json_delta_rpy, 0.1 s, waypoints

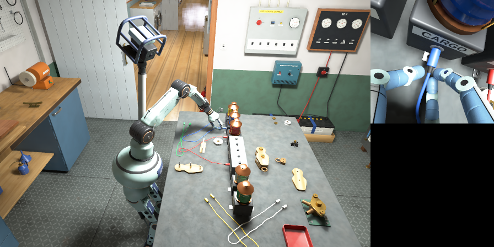R 505 437 44, 60 -10 -80, -16 -99 1, 12, tips 0 -21 143, 6 7 149, -10 6 149. Base. Camera 351 -1206 1196, -7 82 -57, 100 9 1

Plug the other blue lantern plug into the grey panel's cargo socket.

{"arm": {"position": {"x": 0.8, "y": 0.0, "z": 0.0}, "rotation": {"roll": 0.1, "pitch": -0.4, "yaw": -0.7}, "grip": 0.13, "thumb": {"thumb_x": 0.0, "thumb_y": -11.0, "thumb_z": 4.0}, "index": {"index_x": 2.0, "index_y": -1.0, "index_z": -1.0}, "middle": {"middle_x": 2.0, "middle_y": -1.0, "middle_z": -2.0}}, "base": {"forward": 0.3, "left": 0.0, "turn_left": 0.0}}
